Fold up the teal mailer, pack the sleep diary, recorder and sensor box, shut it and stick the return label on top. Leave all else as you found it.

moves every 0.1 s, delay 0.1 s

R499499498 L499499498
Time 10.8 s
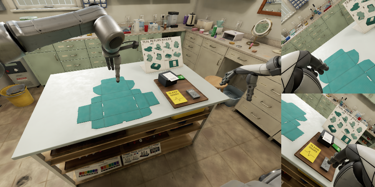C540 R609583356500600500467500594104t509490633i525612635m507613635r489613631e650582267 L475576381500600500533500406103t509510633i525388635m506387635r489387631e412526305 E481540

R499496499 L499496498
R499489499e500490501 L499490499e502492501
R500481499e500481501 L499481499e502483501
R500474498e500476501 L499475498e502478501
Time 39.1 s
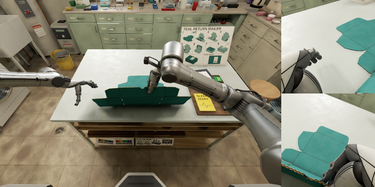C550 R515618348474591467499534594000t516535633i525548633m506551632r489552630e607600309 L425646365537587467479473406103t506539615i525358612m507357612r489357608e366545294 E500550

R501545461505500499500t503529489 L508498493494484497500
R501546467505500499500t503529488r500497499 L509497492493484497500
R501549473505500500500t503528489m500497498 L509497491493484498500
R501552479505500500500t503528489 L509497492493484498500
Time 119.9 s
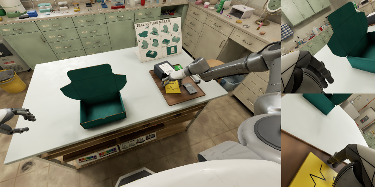C551 R560658397498598518400496507104t509490633i526612635m507613635r489544571e620555331 L382622307513596524482526405026t515471635i525428635m506429635r488428631e353543195 E481551

R500502499
hold
Rt501504501i500498501m500498500
Rt501507501i500494501m500495500
Rt501507501i500495501
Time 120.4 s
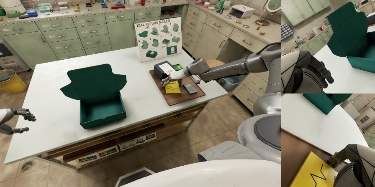C551 R560658397498598518400497507104t509490633i525612635m507612635r489544571e620555331 L382622307513596524482526405026t515471635i525428635m506429635r488428631e353543195 E481551

R501501499t501507501i500497500m500495500
Rt500502501i500505499m500495500
Rm500495500
Rt500508501i500502499m500498500
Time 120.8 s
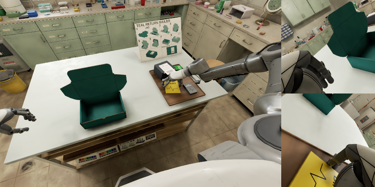C551 R560658397498598518400496507099t509492633i525608636m507606635r489544571e620555331 L382622307514596524482526405026t515471635i525428635m506429635r488428631e353543196 E481551

Rt501521502i500494501m500492500r500500497
Rt501534502i500487503m500486500
Rt501537501i500487502m499483499r500500497
Rt501536501m499483500r500500497
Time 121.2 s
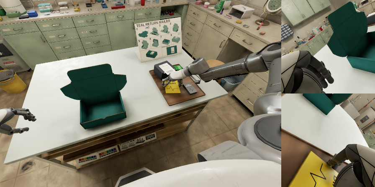C551 R560658397498598518400497507095t509494634i525606637m507606635r489544569e620555331 L382622307513596524482526405026t515471635i525428635m506429635r488428631e353543196 E481551

Rt501536501i500488502r500500497
Rt501535500r500500497
Rt501535500m500482499r500501497
Rt501535500r500501497
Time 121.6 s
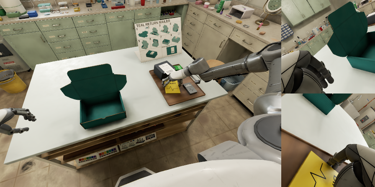C551 R560658397498598518400497508095t510496634i525606637m507606635r489544565e620555331 L382622307513596524482526405026t515471635i525428635m506429635r488428631e353543196 E481551

R500502499t500534500r500501497
R500497499t500534500r500501497
R500490495t500534500
R500479475t500534500i499487502r500501499
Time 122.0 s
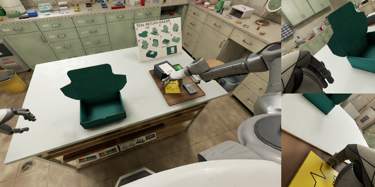C551 R560657397498598518400497508092t510497634i526607637m507604635r489545561e621553330 L382622307513596524482526405026t515471635i525428635m506429635r488428631e353543195 E481551

R498470455500501500500t500532500i499485503m499486500r500501499
R493458451500504501500t501532499i499488502m499483499
R486451459499507501500t502525492i500480496m499480497
R478454468499512500500t500499500i501508498m500500501r500497511
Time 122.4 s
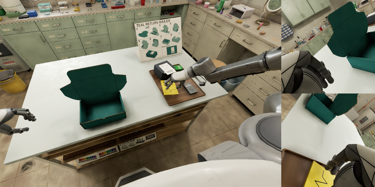C551 R558643381498598519401496512043t515530634i525591639m507588635r489546560e630538320 L382622307513596524482526405026t515471635i525428635m506429635r488428631e352543195 E481551

R482472482499510500500t499497501i501521496m500501501
Ri501521497m501503501
Rt500500501i500505498m500495500r500500503
Rt500502500i500498499m500495500
